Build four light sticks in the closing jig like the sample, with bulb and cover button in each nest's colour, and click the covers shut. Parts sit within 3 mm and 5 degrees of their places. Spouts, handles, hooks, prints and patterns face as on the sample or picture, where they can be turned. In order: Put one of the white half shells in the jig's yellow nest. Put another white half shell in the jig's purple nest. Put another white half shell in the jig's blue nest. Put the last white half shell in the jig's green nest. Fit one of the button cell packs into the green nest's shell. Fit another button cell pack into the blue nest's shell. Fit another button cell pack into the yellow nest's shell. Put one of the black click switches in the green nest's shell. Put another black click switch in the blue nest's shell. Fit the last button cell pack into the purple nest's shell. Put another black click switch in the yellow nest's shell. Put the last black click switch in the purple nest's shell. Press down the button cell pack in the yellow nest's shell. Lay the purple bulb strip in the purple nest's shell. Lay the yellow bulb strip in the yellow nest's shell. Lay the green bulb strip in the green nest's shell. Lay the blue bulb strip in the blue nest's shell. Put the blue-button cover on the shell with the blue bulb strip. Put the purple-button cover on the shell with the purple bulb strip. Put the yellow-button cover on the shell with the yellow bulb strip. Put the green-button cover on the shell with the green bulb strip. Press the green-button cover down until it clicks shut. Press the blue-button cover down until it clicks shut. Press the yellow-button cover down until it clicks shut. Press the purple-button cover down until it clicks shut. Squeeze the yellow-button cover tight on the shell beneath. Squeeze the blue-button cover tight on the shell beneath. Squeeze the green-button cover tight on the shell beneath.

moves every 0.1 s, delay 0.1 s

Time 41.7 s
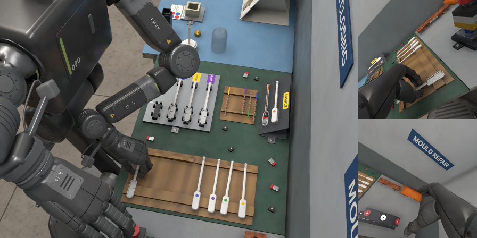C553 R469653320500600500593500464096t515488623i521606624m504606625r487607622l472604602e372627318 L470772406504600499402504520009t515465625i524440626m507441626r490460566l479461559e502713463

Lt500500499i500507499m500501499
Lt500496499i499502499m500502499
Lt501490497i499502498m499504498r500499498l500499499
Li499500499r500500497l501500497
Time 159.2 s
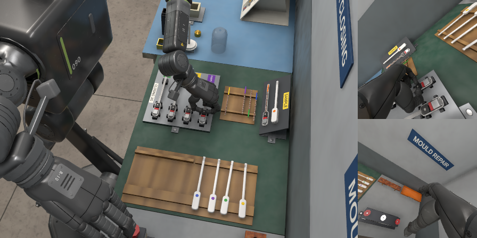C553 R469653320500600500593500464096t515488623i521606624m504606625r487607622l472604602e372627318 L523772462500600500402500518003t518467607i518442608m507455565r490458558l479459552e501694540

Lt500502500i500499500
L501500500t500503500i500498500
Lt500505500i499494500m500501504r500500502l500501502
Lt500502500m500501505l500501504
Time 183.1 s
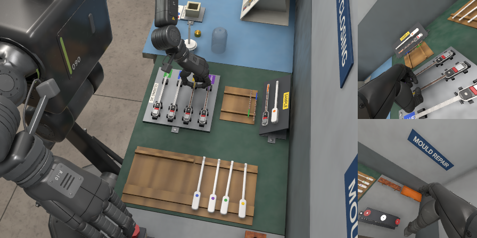C553 R469653320500600500593500464096t515488623i521606624m504606625r487607622l472604602e372627318 L516768487495600502402494518003t517466606i518440608m506456574r491460566l479461560e491677557

L522491490506534517500e516485495
L522494489508535516500e524492487
L522497488510538514500
L522498487512541513500
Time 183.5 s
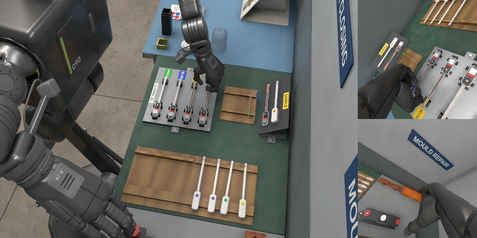C553 R469653320500600500593500464096t515488623i521606624m504606625r487607622l472604602e372627318 L524765484477596519424471558004t517467606i518439608m506456574r491460566l479461560e497670555

L522499486513543511500
L522499486512545508500
L521500487510545505500
L520500489508545502500
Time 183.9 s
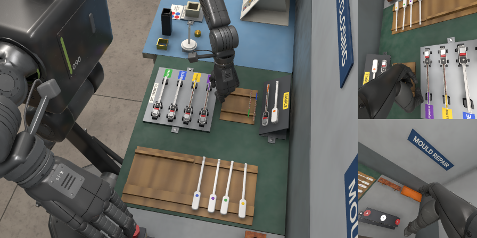C553 R469653320500600500593500464096t515488623i521606624m504606625r487607622l472604602e372627318 L532765480482588544466453581004t517467606i518439608m506456574r491460566l479461560e510673543

L519500490505545500500
L520500491502545500500e515498481
L520500492498545501500
L521500493495545502500
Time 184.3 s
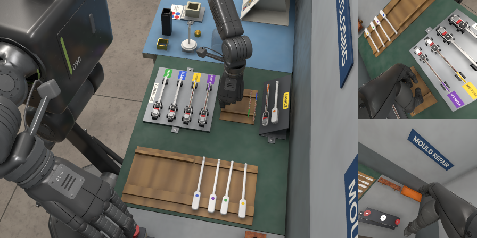C553 R469653320500600500593500464096t515488623i521606624m504606625r487607622l472604602e372627318 L541765476512584553519446582004t517467606i518439608m506456574r491460566l479461560e518675533

L522503493493545504500
L523505494491544507500
L523507494491545511500
L522508495492545514500
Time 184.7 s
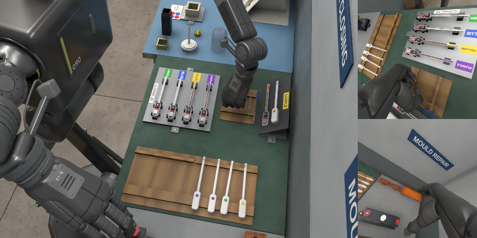C553 R469653320500600500593500464096t515488623i521606624m504606625r487607622l472604602e372627318 L551766472533590527571457555004t517467606i518439608m506456574r491460566l479461560e521675528

L521509495493544516500
L517508496495541517500
L513506496497535515500e512510455
L510505497499527512500e510507457
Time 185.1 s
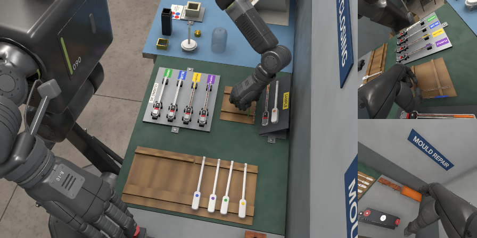C553 R469653320500600500593500464096t515488623i521606624m504606625r487607622l472604602e372627318 L558770469520598502598480507004t517467606i518439608m506456574r491460566l479461560e525681515

L507503500500517507500
L503501501501509504500
hold
hold
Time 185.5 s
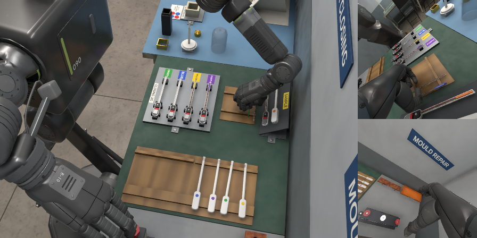C553 R469654319500600500593500464096t515488623i521606624m504606625r487607622l472604602e372627318 L560771468510599498599489487004t517467606i518439608m506456574r491460566l479461560e528683502

hold
hold
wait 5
L499502501
L500505501
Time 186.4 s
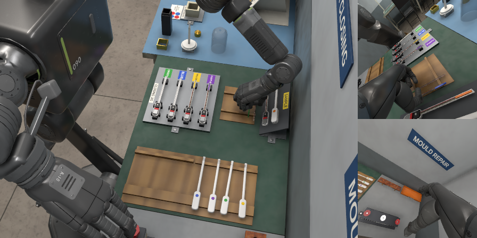C553 R469653320500600500593500464096t515488623i521606624m504606625r487607622l472604602e372627318 L560771468510599499598490486004t517467606i518439608m506456574r491460566l479461560e528683502

L500508501
L500509501
L500508501
L501505500
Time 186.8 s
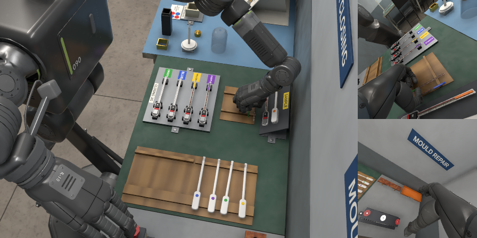C553 R469653320500600500593500464096t515488623i521606624m504606625r487607622l472604602e372627318 L560774468510599499599490486004t517467606i518439608m506456574r491460566l479461560e528685500

L500502500
hold
hold
Lt500497500i500503500
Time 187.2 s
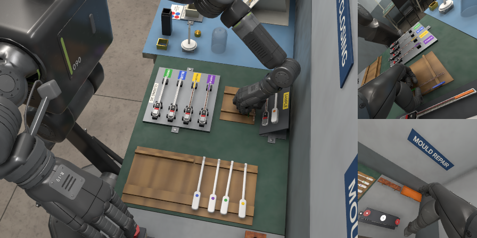C553 R469653320500600500593500464096t515488623i521606624m504606625r487607622l472604602e372627318 L560776468510599499598490486004t517467606i518439608m506456574r491460566l479461560e527685499

L500500501t500495500i500505500
Li501505500
Li501505500
Li501505500
Lt500499500i500505500
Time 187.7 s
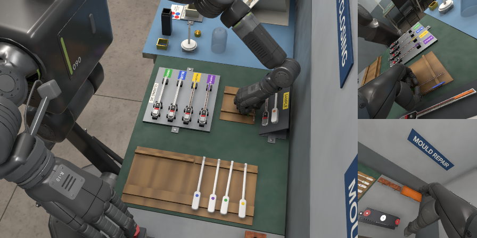C553 R469653320500600500593500464096t515488623i521606624m504606625r487607622l472604602e372627318 L560776468510599499598490486000t517462606i519444608m506456574r491460566l479461560e527686500

Lt500499500
Lt500500499i500501499
Lt501499499i501502498m500500498r499500498l500500498
Lt501498499i501503498m500500497r499500497
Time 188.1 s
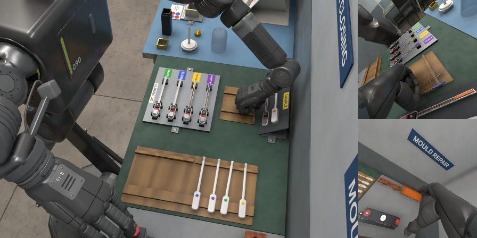C553 R469653320500600500593500464096t515488623i521606624m504606625r487607622l472604602e372627318 L560776468510599499598490486000t517462607i519447609m506456574r491460566l479461560e527685500

Lm500500497l500500497
Lm500500497r500500497
Li500502499r500499498l500499498
hold
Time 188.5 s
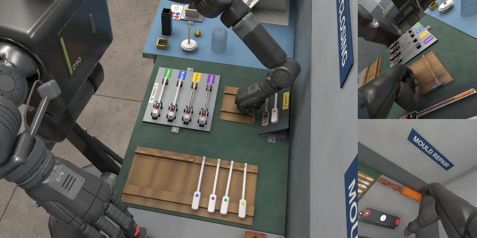C553 R469653320500600500593500464096t515488623i521606624m504606625r487607622l472604602e372627318 L560776468510599499598490486000t518462606i520448608m507456571r490460563l479461557e527686500

L500499501
L500497500
L500492501500499500500
L499485501500498499500
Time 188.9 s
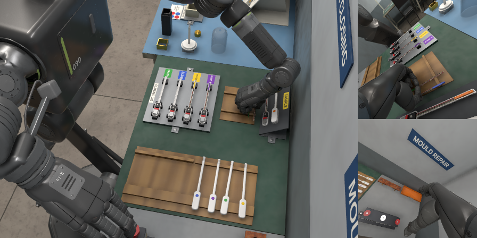C553 R469653320500600500593500464096t515488623i521606624m504606625r487607622l472604602e372627318 L560775468510599499598490486000t518462606i519448608m507456569r490459562l478460556e527685500

L493480503500491495500
L484478505500480490500
L474481509502469486500
L467485510504462483500e482479559
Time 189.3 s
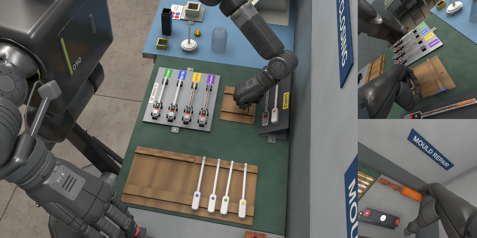C553 R470654319500600500593500464096t515488623i521606624m504606625r487607622l472604602e372627318 L558769469517599501599483499000t518462607i519448608m507456569r490459562l478460556e527680511

L461490510506457483500e481481550
L459493509507456485500
L461496508508456488500
L462499508509455491500
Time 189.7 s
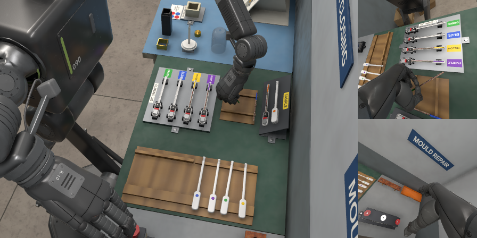C553 R469653320500600500593500464096t515488623i521606624m504606625r487607622l472604602e372627318 L546764473533593519583462541000t518462607i519448608m507456569r490459562l478460556e520673531

L464500509508455495500
L465500510506456498500
L466500512504455500500
L467500513501455501500
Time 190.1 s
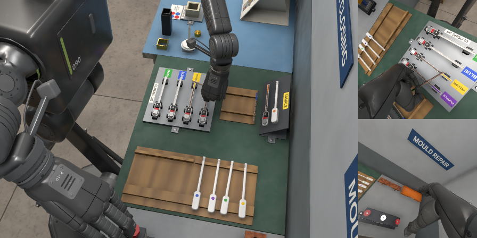C553 R469653320500600500593500464096t515488623i521606624m504606625r487607622l472604602e372627318 L531763478522585547541448575000t518462607i519448608m507456569r490459562l478460556e515673538

L467500514497455501500
L467500514494456501500
L466501515491455499500
L465504517488455496500
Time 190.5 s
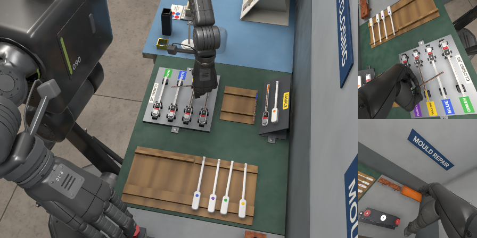C553 R469653320500600500593500464096t515488623i521606624m504606625r487607622l472604602e372627318 L514764484486586549484449585000t518462607i519448608m507456569r490459562l478460556e506672548

L467505516487458493500t500497498m500500499
L471505514488462491500
L475505511489465490500
L478506510491467489500
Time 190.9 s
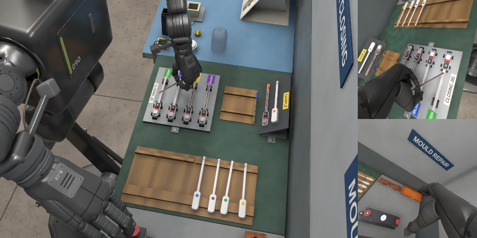C553 R469653320500600500593500464096t515488623i521606624m504606625r487607622l472604602e372627318 L502765489473593525440464571000t518462606i519448608m507456569r490459562l478460556e491666559

L481506508492469488500
L484505506492469486500
L487504504493472486500
L489503503495475487500
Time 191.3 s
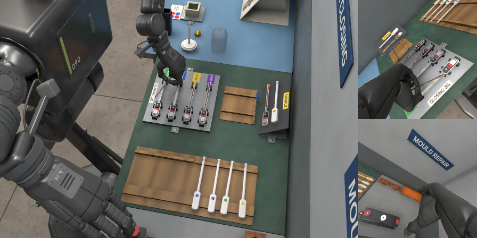C553 R469653320500600500593500464096t515488623i521606624m504606625r487607622l472604602e372627318 L492768492484599500408485536000t517462606i519447608m507456569r490459562l478460556e487667562

L494502502498484491500
L497501501499491495500
hold
hold
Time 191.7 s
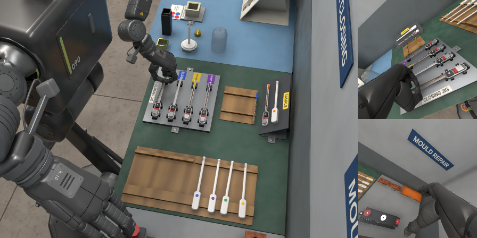C553 R469653320500600500593500464096t515488623i521606624m504606625r487607622l472604602e372627318 L489769493498600493401499514000t517462606i519447608m507456569r490459562l478460556e485675560

hold
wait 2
L502500499
hold
hold
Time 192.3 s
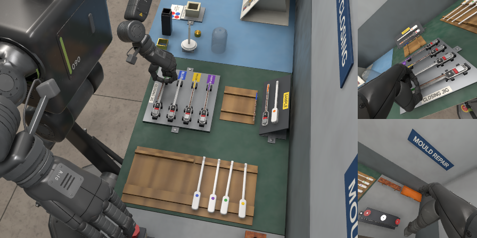C553 R469653320500600500593500464096t515488623i521606624m504606625r487607622l472604602e372627318 L490769493499600493401499512000t517462606i519447608m507456569r490459562l478460556e485675560

hold
L500503499501500500500
L500507499502501500500e497509498
L500508499503500500500
L500505500503498499500
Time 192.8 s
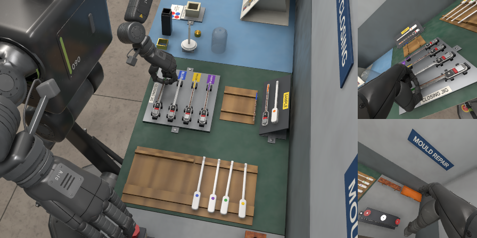C553 R469653320500600500593500464096t515488623i521606624m504606625r487607622l472604602e372627318 L489770492499600494401499512000t517462606i519447608m507456569r490459562l478460556e485677560

L501502500503497499500
L501502500503497499500
L501501499504498499500
L500501499503498500500
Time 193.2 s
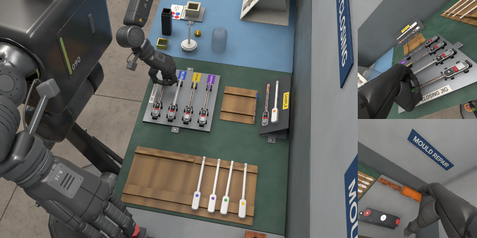C553 R469653320500600500593500464096t515488623i521606624m504606625r487607622l472604602e372627318 L489772493500600498400500509000t517462606i519447608m507456569r490459562l478460556e485681558

L501501500
hold
L501501500499500500500
L501501500498500500500t500498499i500502499
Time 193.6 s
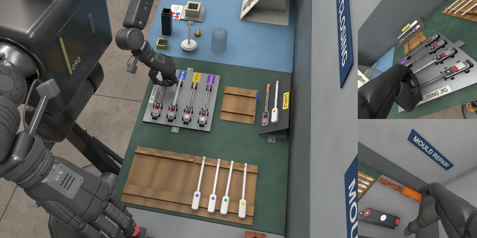C553 R469653320500600500593500464096t515488623i521606624m504606625r487607622l472604602e372627318 L489773493500600501400500508000t517462606i519447608m507456569r490459562l478460556e485683558

Lt500499500i500501500
Lt500501500i500499500
Lt500501500i500498500
Lt500502500i500497501
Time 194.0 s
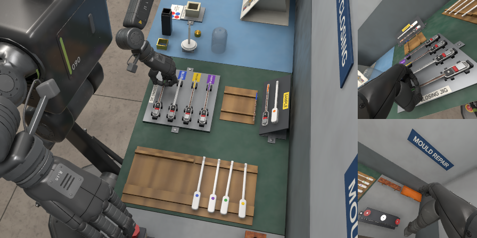C553 R469653320500600500593500464096t515488623i521606624m504606625r487607622l472604602e372627318 L489773492500600499400500508000t517463606i519448608m507456569r490459562l478460556e485682558

Lt500503500i499496501
Lt500505500i499496500
hold
Lt500501500i500496500m500500502r500500502l500500501
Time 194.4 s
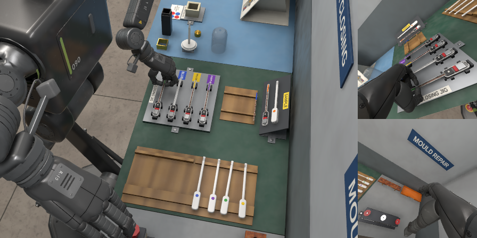C553 R469653320500600500593500464096t515488623i521606624m504606625r487607622l472604602e372627318 L489773493500600499400500508001t517466606i519444608m507456569r490459562l478460556e485682558

Lt500499500i500498500m500501503l500500502
Lt500498500m500501503r500501503
Lm500500504r500500502l500500502
Lr500500502
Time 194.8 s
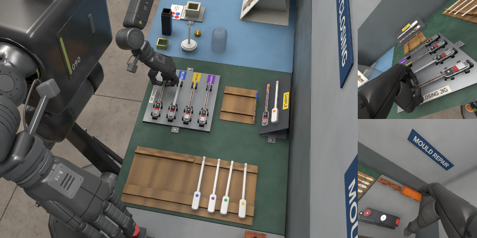C553 R469653320500600500593500464096t515488623i521606624m504606625r487607622l472604602e372627318 L489773493500600499400500508003t517466606i518441608m507457571r490459564l478460557e485682558

hold
Ll501501501
hold
L501498500
L501496500
L502491499
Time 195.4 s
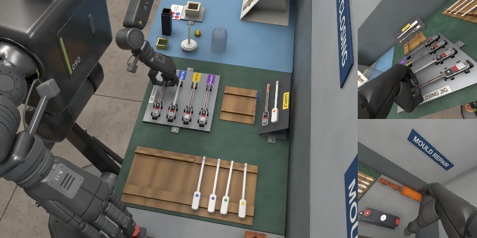C553 R469653320500600500593500464096t515488623i521606624m504606625r487607622l472604602e372627318 L489773492500600499400500508002t517466606i518441608m507457574r490459566l479461559e485682558

L505485499
L514480497500501498500t500502500i499498500
L526479494500501496500
L540483490500501494500
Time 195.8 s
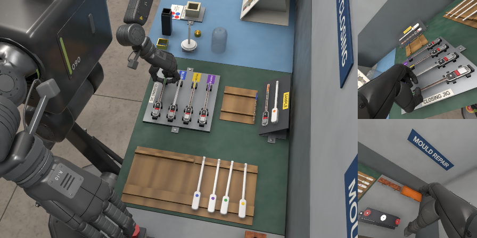C553 R469653320500600500593500464096t515488623i521606624m504606625r487607622l472604602e372627318 L491768492501600499400501508002t517466606i518440608m507457574r490459566l479461559e485679559

L551490487499501493500
L557495486499501492500
L559498486499501492500
L559499485499501492500e514508489
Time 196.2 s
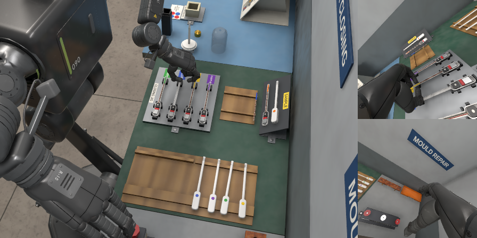C553 R469653320500600500593500464096t515488623i521606624m504606625r487607622l472604602e372627318 L510763487510599498401510509005t517467606i518439608m507457574r490459566l479461559e488677558

L559500485499501492500e515509488
L558500485500501492500e515511486
L559501486499501491500e514513485
L557504486499501491500
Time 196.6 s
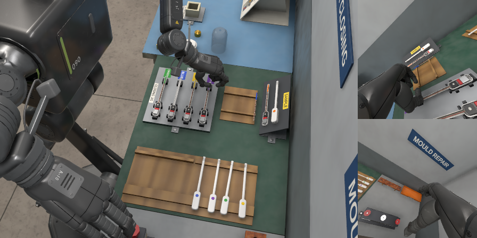C553 R469653320500600500593500464096t515488623i521606624m504606625r487607622l472604602e372627318 L534763481521598497403521511005t517467606i518439608m507457574r490459566l479461559e494681553

L555508487499501491500
L549511488499501492500
L542514490499501492500
L532514492499501493500
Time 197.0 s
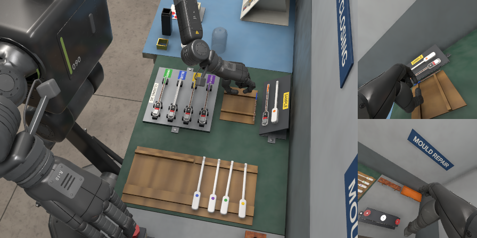C553 R469653320500600500593500464096t515488623i521606624m504606625r487607622l472604602e372627318 L556766476532595496406532512005t517467606i518439608m507457574r490459566l479461559e499688546

L522513495500501494500
L514509497
L507505499500500498500
L503502499
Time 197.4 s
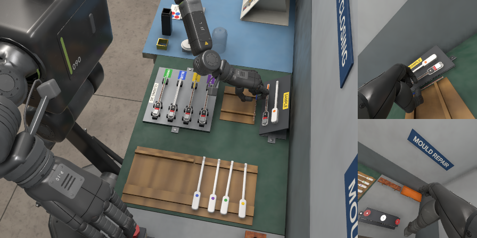C553 R469653320500600500593500464096t515488623i521606624m504606625r487607622l472604602e372627318 L567771473539592495409539513005t517467606i518439608m507457574r490459566l479461559e501693541

hold
hold
hold
L501502500500500502500e504496499
L501505500500500505500
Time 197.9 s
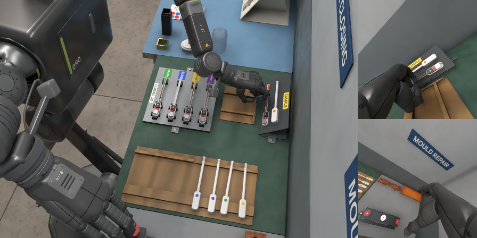C553 R469653320500600500593500464096t515488623i521606624m504606625r487607622l472604602e372627318 L567771473540592495409540513005t517467606i518439608m507457574r490459566l479461559e501694540

L502507501501500506500
L501508500501500506500
L501507500
L500505500
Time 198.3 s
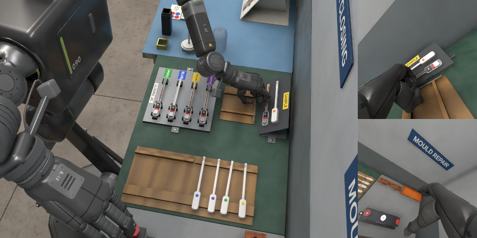C553 R469653320500600500593500464096t515488623i521606624m504606625r487607622l472604602e372627318 L567774473533594495407534513005t517467606i518439608m507457574r490459566l479461559e503693539

L500503500
hold
L499501500500500501500
L498501501500500502500
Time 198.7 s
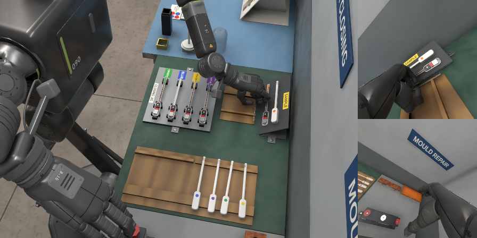C553 R469653320500600500593500464096t515488623i521606624m504606625r487607622l472604602e372627318 L567775473533594495406533513005t517467606i518439608m507457574r490459566l479461559e503694539

L496501501501500503500
L495500501501500504500
L494499501501501505500
L494499502501500506500
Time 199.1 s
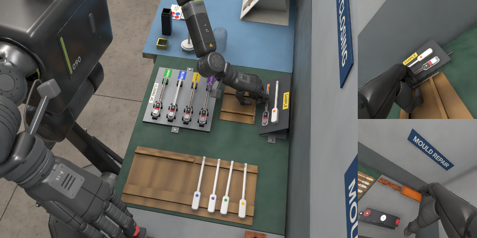C553 R469653320500600500593500464096t515488623i521606624m504606625r487607622l472604602e372627318 L565776473529596496405530513005t517467606i518439608m507457574r490459566l479461559e503693539

L494499502501500507500
L494499502500500507500
L496499501500500505500
L498499501501500504500
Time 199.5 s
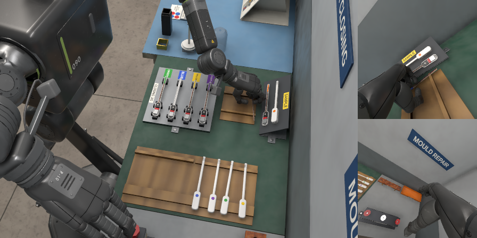C553 R469653320500600500593500464096t515488623i521606624m504606625r487607622l472604602e372627318 L563776474522598497403522514005t517467606i518439608m507457574r490459566l479461559e503691540

L499499500
hold
L501499500
L502498500500500501500
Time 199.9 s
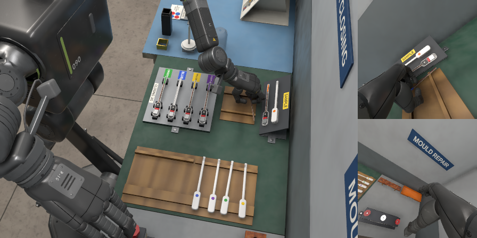C553 R469653320500600500593500464096t515488623i521606624m504606625r487607622l472604602e372627318 L562776474517598498403517514005t517467606i518439608m507457574r490459566l479461559e504690541

L504494501500500504500
L504492503501500508500
L504490505501500511500
L503492505501500511500
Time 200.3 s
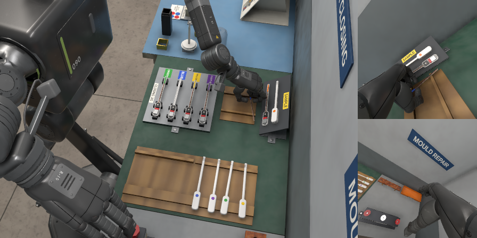C553 R469653320500600500593500464096t515488623i521606624m504606625r487607622l472604602e372627318 L562774475512599498402512514005t517467606i518439608m507457574r490459566l479461559e505688541

L503494503501500508500
L502496503501500505500
hold
hold
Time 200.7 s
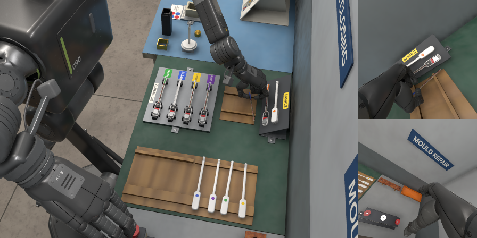C553 R469653320500600500593500464096t515488623i521606624m504606625r487607622l472604602e372627318 L563771476501600500401501514005t517467606i518439608m507457574r490459566l479461559e507684541

hold
L501500499500498500500
L501502499500494500500
L502505499500488500500
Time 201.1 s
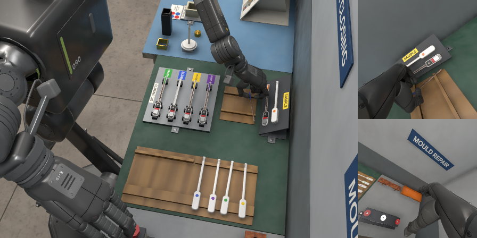C553 R469653320500600500593500464096t515488623i521606624m504606625r487607622l472604602e372627318 L563771476500600500401500512005t517467606i518439608m507457574r490459566l479461559e507684541

L502507499500485500500
L502508499500487500500
L502507500500491500500e504506492
L501505500
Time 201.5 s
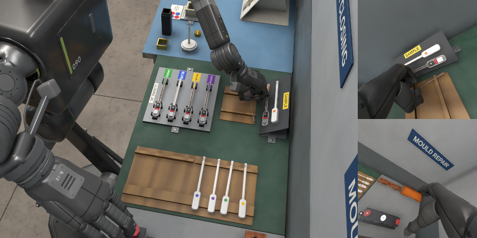C553 R469653320500600500593500464096t515488623i521606624m504606625r487607622l472604602e372627318 L564774476500600500400500494005t517467606i518439608m507457574r490459566l479461559e508688538

L501504500500498500500
L500502500
hold
hold
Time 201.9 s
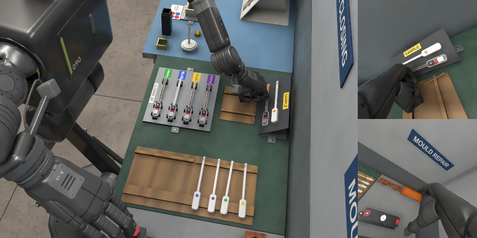C553 R469653320500600500593500464096t515488623i521606624m504606625r487607622l472604602e372627318 L564776476500600500400500492005t517467606i518439608m507457574r490459566l479461559e508689536

Lt501495500i501505500
hold
Li501505500
Li501505500
Li500505500
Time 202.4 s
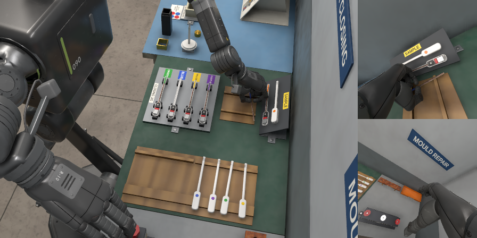C553 R469653320500600500593500464096t515488623i521606624m504606625r487607622l472604602e372627318 L564776476500600500400500492000t518463606i519443608m507457574r490459566l479461559e508689537

Lt499499500i500505499
Lt499498500
Lt499500500i500501499
Lt500499499i500502499m500500498r500500499l500500499
